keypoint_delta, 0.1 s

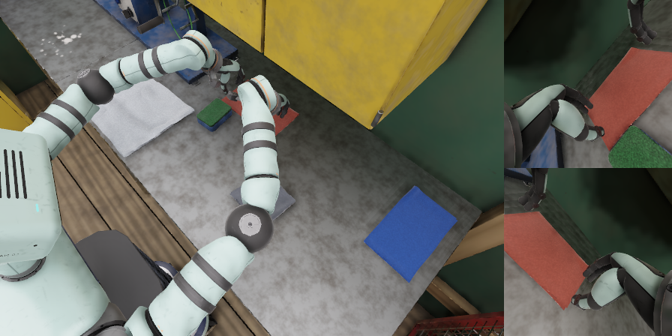R 60 677 543, -1 100 0, 65 1 76, 37, tips 13 14 104, 18 64 106, 4 64 105. L -63 675 664, 0 100 0, -75 0 -66, 36, tips 13 -15 105, 18 -64 105, 3 -64 105. Camera 738, 0 87 49, 100 1 0

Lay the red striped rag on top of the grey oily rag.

R500502512501500508501499495t500500500i500501500m500500500 L501502515499501497501500508t500501500i500499500m500500500
